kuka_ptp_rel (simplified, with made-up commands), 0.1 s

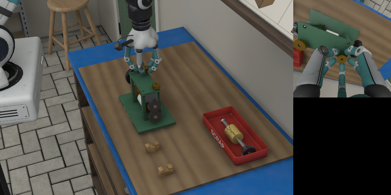R joints -33 34 111 0 34 -37, 472 275 152, 0 0 -100, 34 94 0, 34, tips 0 -25 147, 24 -8 147, 14 20 147, -15 20 147, -24 -8 146. Torso joints 780. Base. Camera 362 -1067 986, 7 81 -58, 99 -12 -6

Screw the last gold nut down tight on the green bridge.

PTP_REL {A1 -0.09, A2 0.11, A3 -0.20, A4 0.00, A5 0.16, A6 -11.27}
GRIP(34.0)
